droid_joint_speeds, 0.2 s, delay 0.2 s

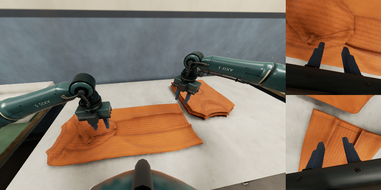R joints 100 41 -97 90 -82 90 -83, 503 -207 915, -1 0 -100, -75 -66 1, 40. L joints 74 50 -69 125 -94 103 82, 361 180 887, 0 1 -100, 14 -99 -1, 39. Torso joints 309. Base. Head 0 38. Camera 116 0 1250, 79 0 -61, 0 -100 0

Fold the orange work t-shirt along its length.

[-0.03, -0.12, 0.01, -0.24, -0.02, 0.03, -0.70, 0.63, 0.34, -0.23, -0.25, 0.07, 0.20, -0.10, 0.37, 0.64, -0.007, 0.000, 0.000, 0.00, 0.00, 0.00]
